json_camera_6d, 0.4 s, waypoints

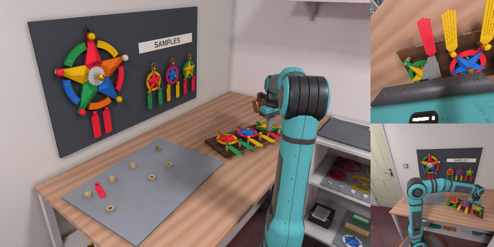R 413 22 1399, 1 89 45, -87 23 -43, 0. Camera 708, -1 -90 -44
{"arm": {"position": [0.413, 0.022, 1.399], "rotation": [0.489, 0.389, -0.781, -0.872, 0.225, -0.434], "gripper": 0.000}}

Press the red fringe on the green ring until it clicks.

{"arm": {"position": [0.366, 0.010, 1.369], "rotation": [0.489, 0.385, -0.783, -0.873, 0.221, -0.436], "gripper": 0.026}}
